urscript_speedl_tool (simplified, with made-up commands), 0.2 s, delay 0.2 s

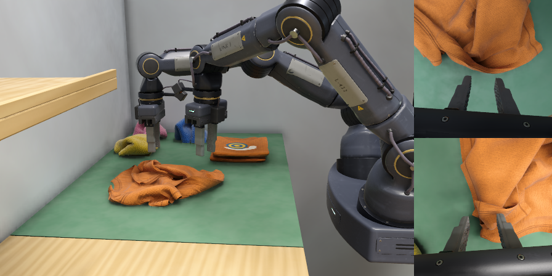R -155 323 1181, 1 100 0, -14 0 -99, 40. L -9 299 1052, -4 100 4, 62 0 79, 34. Base. Camera 1192, 0 25 97, 100 2 0

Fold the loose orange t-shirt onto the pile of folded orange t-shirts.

right: speedl(in_tool([-0.005, -0.001, -0.001, -0.04, 0.01, -0.03]), a=5)
right: rq_move(162)
left: speedl(in_tool([0.000, 0.000, 0.000, 0.00, 0.00, 0.00]), a=5)
left: rq_move(175)
set_base([0.000, 0.000, 0.00])
